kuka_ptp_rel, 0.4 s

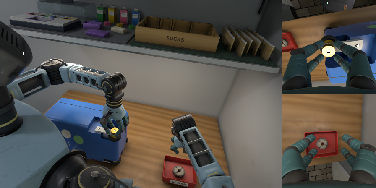R joints 74 72 -79 114 -117 74 -66, 520 -326 163, 42 -8 -90, 31 -92 23, 58, tips 19 -38 131, 19 37 131, -19 37 131, -19 -37 131. L joints 91 9 -81 100 -88 98 -167, 369 -52 234, 0 0 -100, -20 98 0, 22, tips 19 19 131, 19 -19 131, -19 -20 131, -19 19 131. Torso joints 692. Base. Camera -38 -393 774, 72 41 -56, 53 -84 8

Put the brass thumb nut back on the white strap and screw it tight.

R: GRIP(58.9)
L: PTP_REL {A1 0.32, A2 -0.02, A3 -0.20, A4 -0.06, A5 0.25, A6 -0.19, A7 21.96}
L: GRIP(21.6)
